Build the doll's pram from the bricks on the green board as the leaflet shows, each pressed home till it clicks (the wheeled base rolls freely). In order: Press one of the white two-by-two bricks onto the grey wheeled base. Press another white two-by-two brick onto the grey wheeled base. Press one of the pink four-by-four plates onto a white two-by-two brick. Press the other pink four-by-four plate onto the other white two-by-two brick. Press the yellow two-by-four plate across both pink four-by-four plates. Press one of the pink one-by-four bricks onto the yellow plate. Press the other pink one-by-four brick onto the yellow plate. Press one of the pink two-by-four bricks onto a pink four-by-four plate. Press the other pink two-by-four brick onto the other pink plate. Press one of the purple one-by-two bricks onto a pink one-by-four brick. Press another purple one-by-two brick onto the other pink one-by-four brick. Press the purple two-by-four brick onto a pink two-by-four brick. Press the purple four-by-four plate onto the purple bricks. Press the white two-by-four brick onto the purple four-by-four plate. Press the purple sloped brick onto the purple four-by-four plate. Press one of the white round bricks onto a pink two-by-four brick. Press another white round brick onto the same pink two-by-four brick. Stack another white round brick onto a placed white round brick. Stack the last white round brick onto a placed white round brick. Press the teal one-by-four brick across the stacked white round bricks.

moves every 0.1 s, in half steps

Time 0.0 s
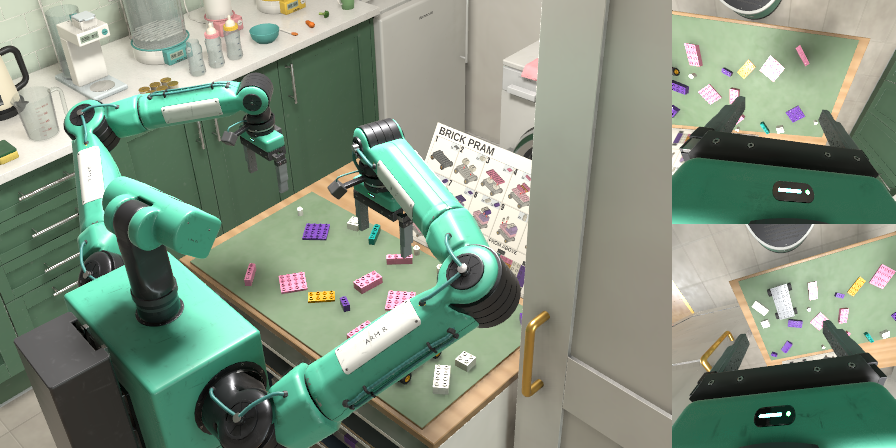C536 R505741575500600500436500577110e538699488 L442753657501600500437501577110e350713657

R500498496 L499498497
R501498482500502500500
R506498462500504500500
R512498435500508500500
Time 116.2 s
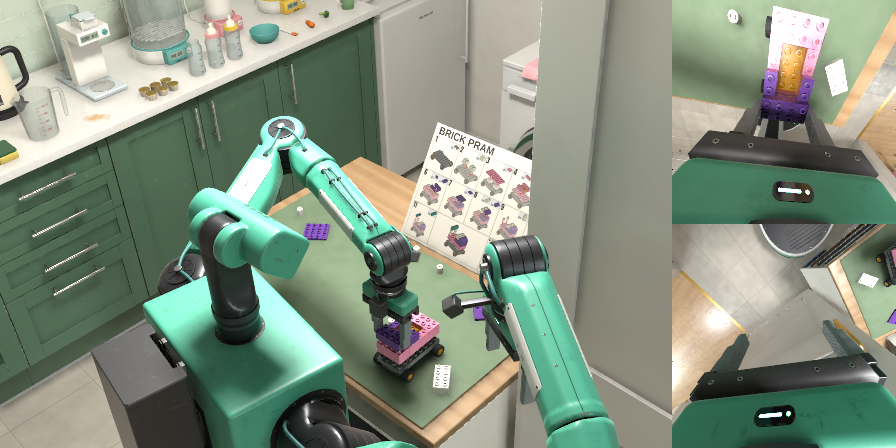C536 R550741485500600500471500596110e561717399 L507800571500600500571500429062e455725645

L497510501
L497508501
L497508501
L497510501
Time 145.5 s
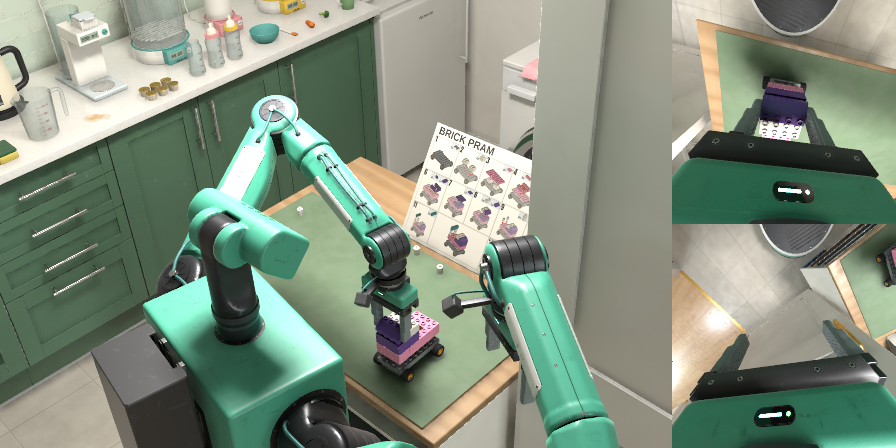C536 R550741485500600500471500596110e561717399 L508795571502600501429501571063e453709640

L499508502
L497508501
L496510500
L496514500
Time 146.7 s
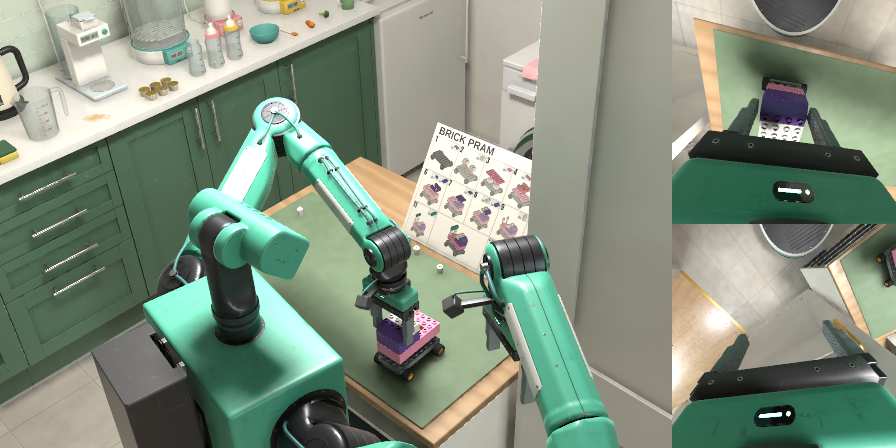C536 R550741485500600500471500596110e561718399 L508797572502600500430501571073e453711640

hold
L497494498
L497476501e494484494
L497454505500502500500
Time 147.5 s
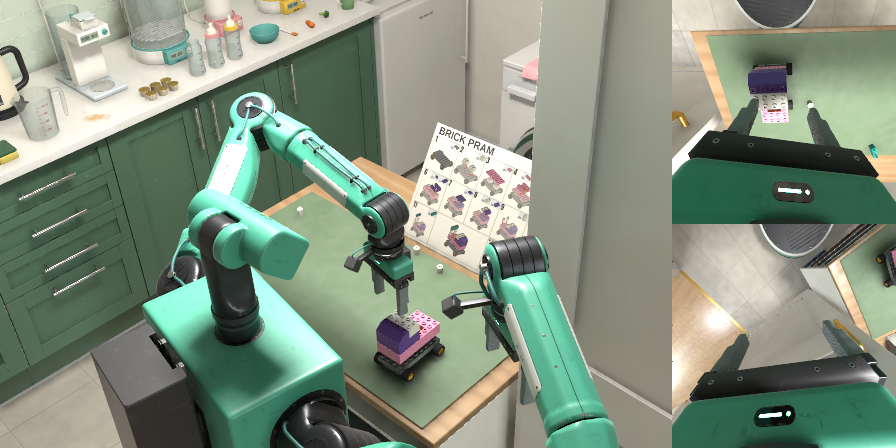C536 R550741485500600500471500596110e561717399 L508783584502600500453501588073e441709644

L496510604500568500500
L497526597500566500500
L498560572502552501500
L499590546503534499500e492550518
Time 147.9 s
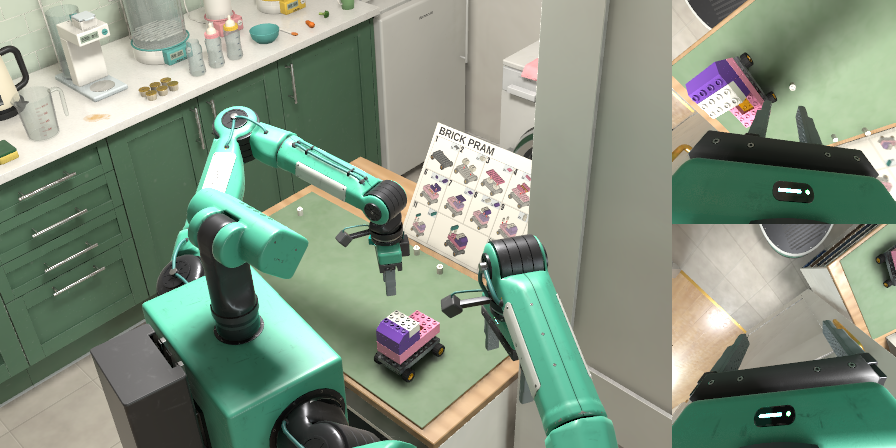C536 R550741485500600500471500596110e561717399 L508793603502600499494501600038e430720651

L499600530501522498500e502546513
L498592520500514500500e508542509
L497572510500508500500e513534505
L498552503501504498500
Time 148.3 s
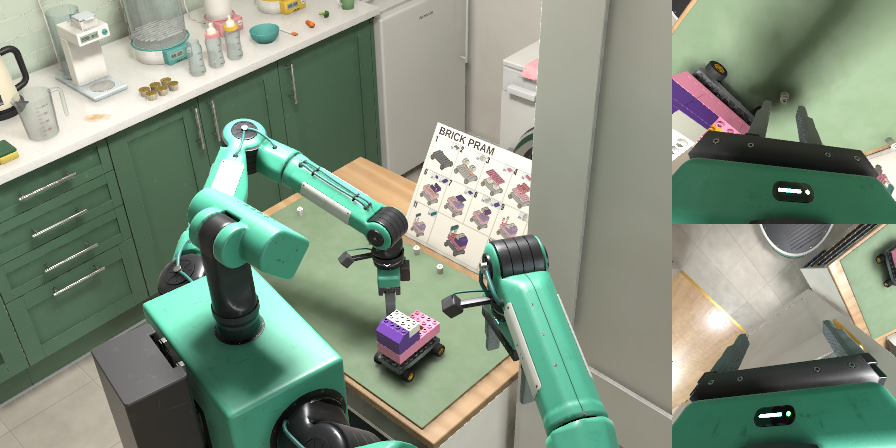C536 R550741485500600500471500596110e561718399 L508811607501600499504501600038e431729653

L497534501
L498518499
L498506499
hold
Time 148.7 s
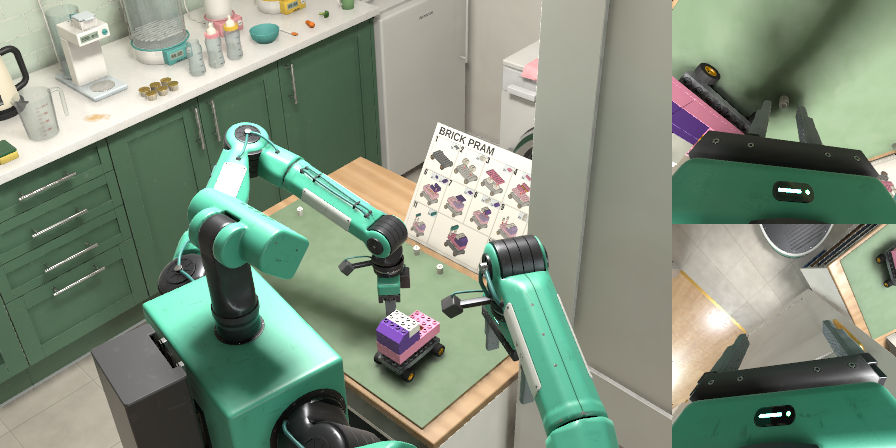C536 R550741485500600500471500596110e561717399 L508815607502600500504500600038e432732654

hold
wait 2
L498510499
L498522499502500501500
L498522499
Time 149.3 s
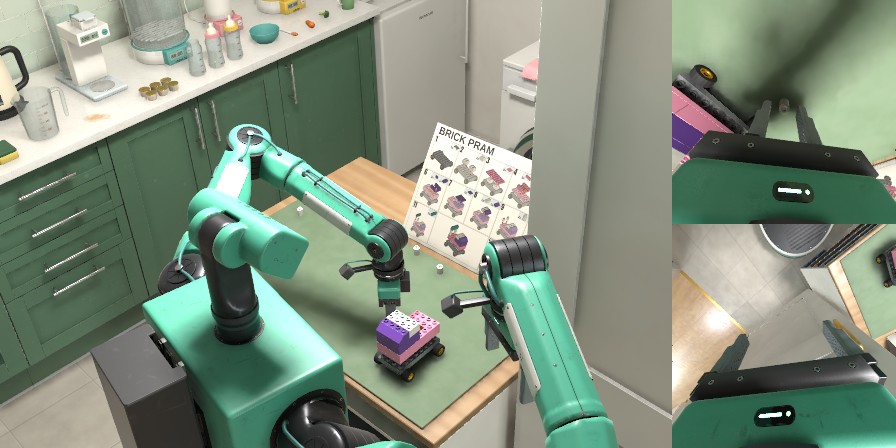C536 R550741485500600500471500596110e561717399 L508818607501600500504499600038e433733654

L500516500
L497512501
L497508501500500500462
L498502499
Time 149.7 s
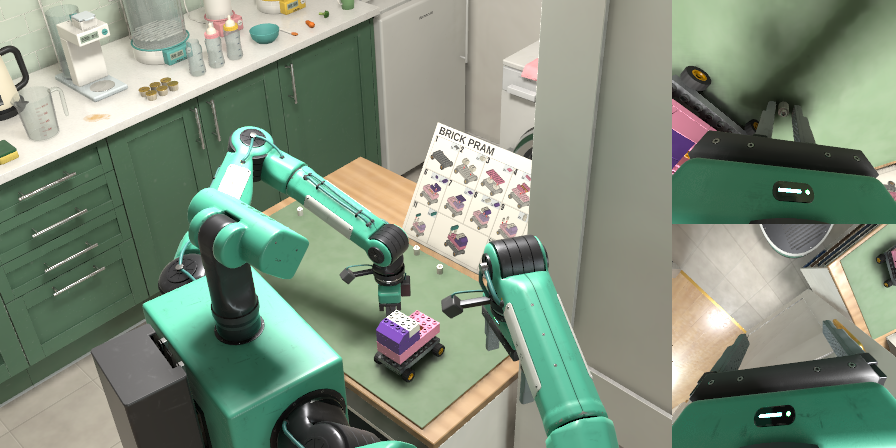C536 R550741485500600500471500596110e561717399 L508821607501600501504499600015e434734654

hold
L498500499
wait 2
L498500499
hold
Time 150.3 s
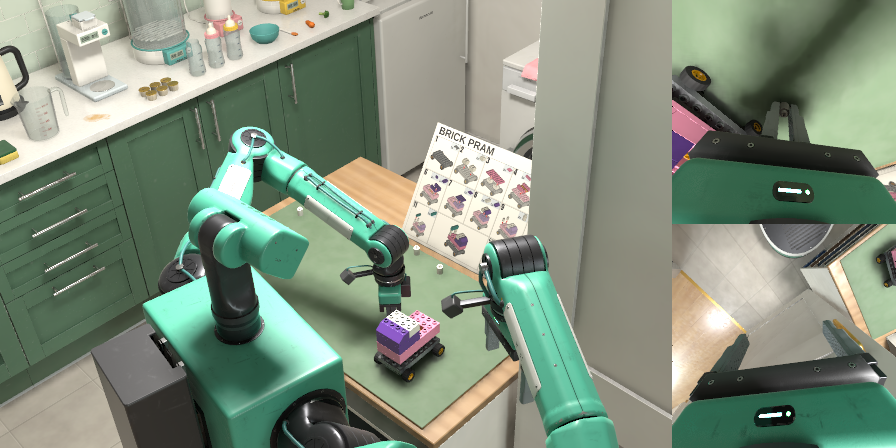C536 R550741485500600500471500596110e561717399 L508821607501600501504499600014e434734654

hold
L498480499
L500458496500504500500e500478496
L509440489500512500500e503470495
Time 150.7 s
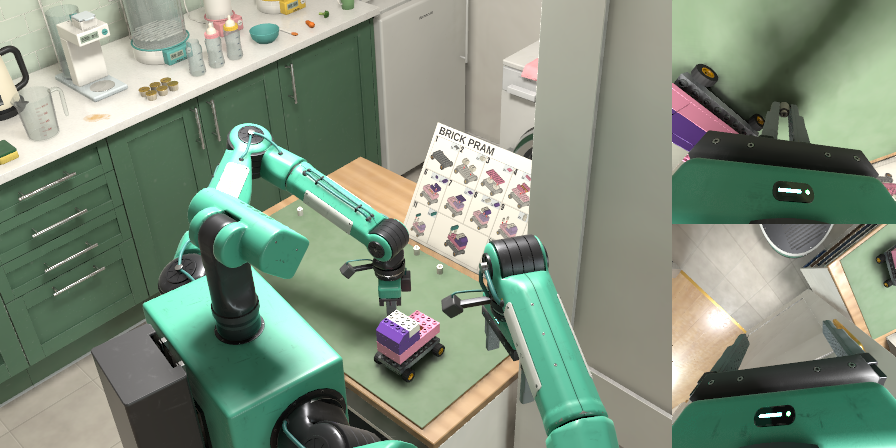C536 R550741485500600500471500596110e561717399 L509815606501600501506499600014e433732653

L517428482500520500500e512466491
L529422473500528500500e529464485
L540422463500538500500e543462481
L550440453500548500500e559472476
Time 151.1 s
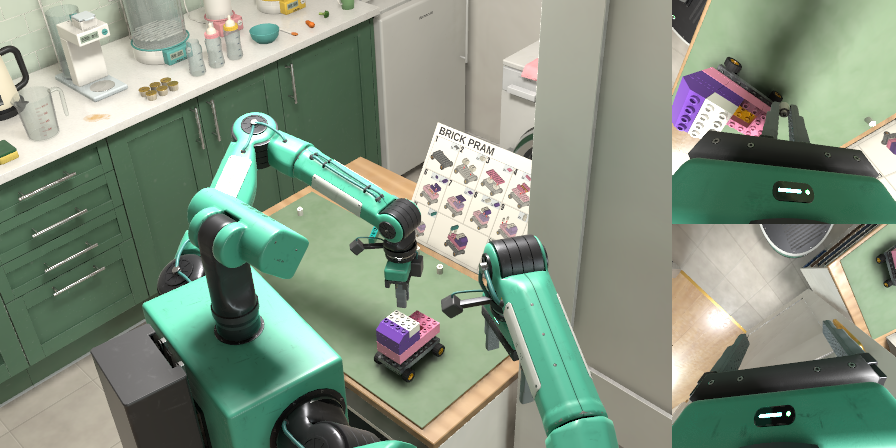C536 R550741485500600500471500596110e561717399 L516799599502600500531499595014e439724650

L556460447500556500500e573484473
L556478447500554500500e573494473
L550490453500548500500e565500475
L534506464498538499500e550510480
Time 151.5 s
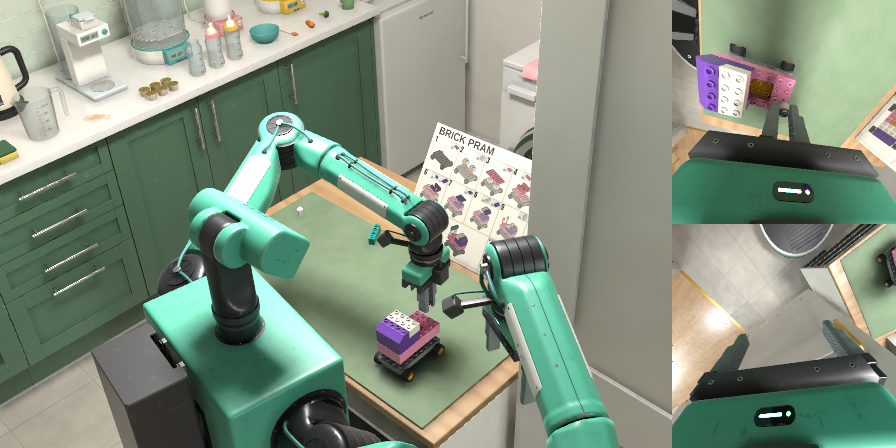C536 R550741485500600500471500596110e561717399 L528795588501600500564499577014e454722644

L522516478498524499500e535512488
L510518490501512498500
L502514497501506498500
hold
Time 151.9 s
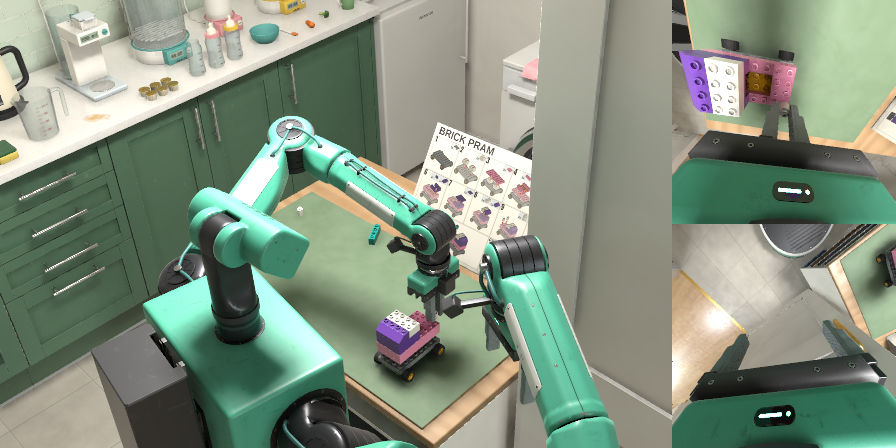C536 R550741485500600500471500596110e561717398 L530799586501600500571499570014e459724643

hold
hold
L498500499
L498504499
L497508501499500502500
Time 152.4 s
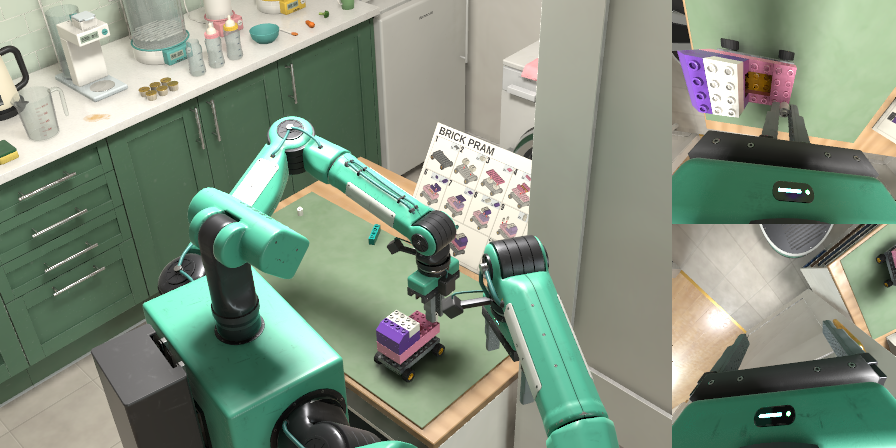C536 R550741485500600500471500596110e561717398 L530799586501600500571499571014e459724643

L497508501
L497506501
L496506500
L496506500
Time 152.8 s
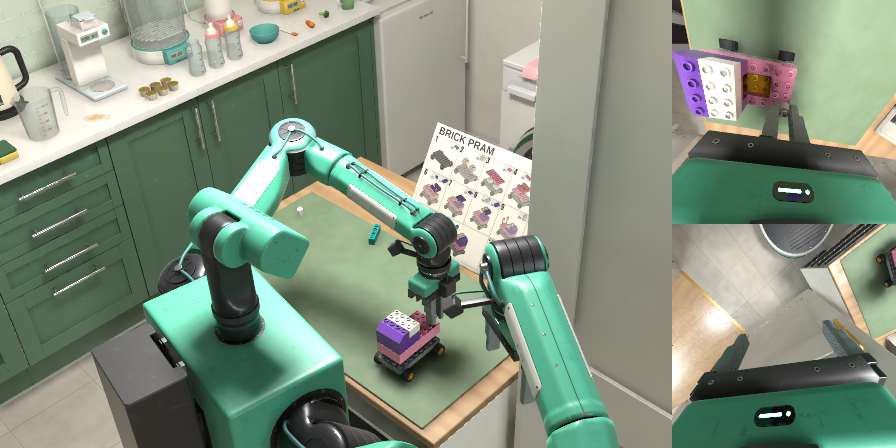C536 R550741485500600500471500596110e561717398 L530801586501600500571500571014e459725643

L497506501
L497506501
hold
L497504501
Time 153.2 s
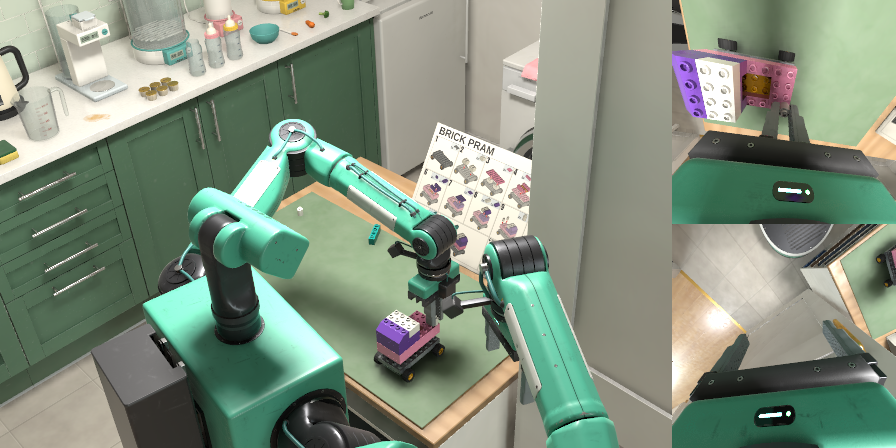C536 R550741485500600500471500596110e561717398 L530802586501600500571500571014e459725643

L497506501
hold
hold
hold
